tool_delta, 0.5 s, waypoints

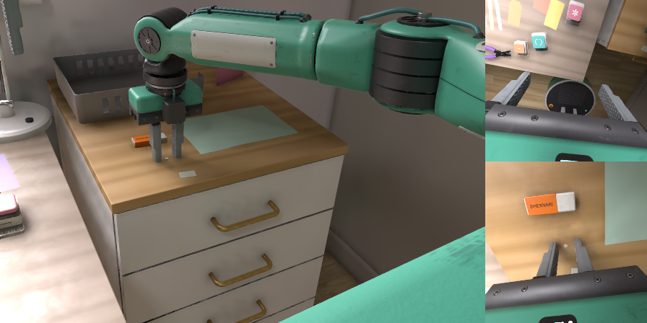R -106 428 712, -1 100 0, 87 1 50, 26. L -285 171 467, 0 100 0, 86 0 51, 110. Camera 442, 3 52 85, 100 -6 0

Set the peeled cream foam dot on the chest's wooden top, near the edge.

R500500501 L500500500500500500500
